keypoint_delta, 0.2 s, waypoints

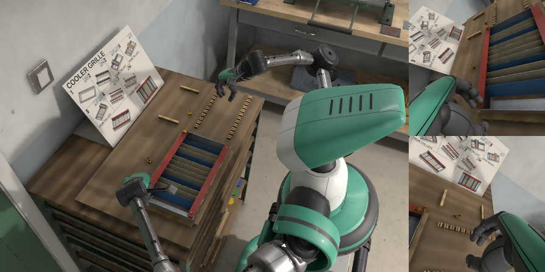R 90 888 971, 1 100 0, -72 1 70, 22, tips 15 28 125, 24 65 125, 6 65 125, -10 40 66, -22 39 60. L -173 983 599, 0 100 0, 10 0 -100, 31, tips 15 -23 124, 24 -70 125, 6 -69 125, -10 -40 65, -21 -40 58. Base. Camera 1080, 1 75 66, 100 -1 0

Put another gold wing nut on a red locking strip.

R499500501498501502504501496t500500500i500500500m500500500r500500500l500499500 L478500519504500504497500494t500500500i500500500m500500500r500500501l500501501 B500500500
